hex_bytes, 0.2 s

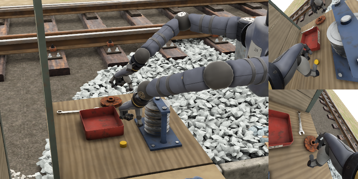R -67 832 1765, 0 100 0, -90 0 44, 30, tips 16 16 107, 16 79 108, 6 43 74, -10 40 66, -21 39 60. L -10 824 1428, 1 100 0, 64 0 -77, 26, tips 17 -18 107, 16 -75 108, 6 -43 74, -10 -40 66, -21 -39 60. Base. Camera 929, 0 42 91, 100 1 0

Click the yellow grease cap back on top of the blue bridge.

7D388B85A8137F982EAE88008008008008008008008008008008008008008008007C27CC8797F380F604B93800800800800800800800800800800800800800800800800800800
